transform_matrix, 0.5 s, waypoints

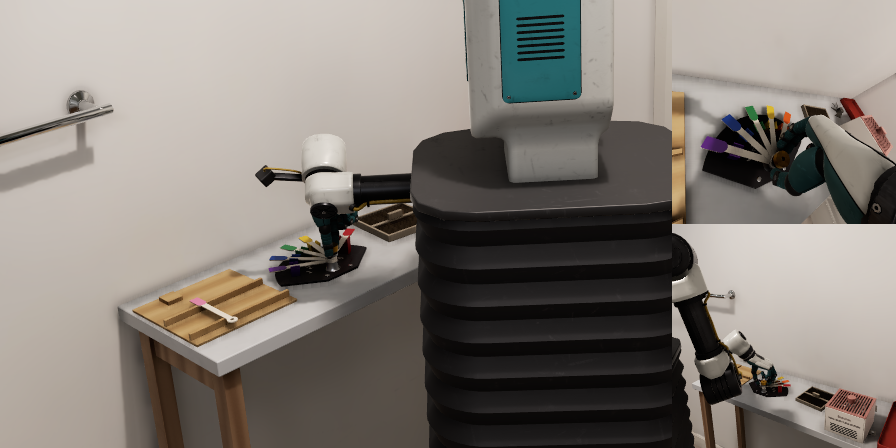R 323 -414 50, 0 1 -100, 4 -100 -1, 31, tips 15 24 124, 23 70 125, 6 70 125, -10 40 66, -21 39 59. Base. Camera 80 1389 840, 12 -92 -38, -99 -9 -9
matrix: 0.999 0.039 -0.003 0.323 0.039 -0.999 0.005 -0.414 -0.002 -0.005 -1.000 0.050; gripper: 0.031; thumb: 0.015 0.024 0.124; index: 0.023 0.070 0.125; middle: 0.006 0.070 0.125; ring: -0.010 0.040 0.066; little: -0.021 0.039 0.059
base: 0.000 0.000 0.000

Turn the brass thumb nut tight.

matrix: 0.422 0.906 0.002 0.321 0.906 -0.422 0.004 -0.415 0.005 0.001 -1.000 0.051
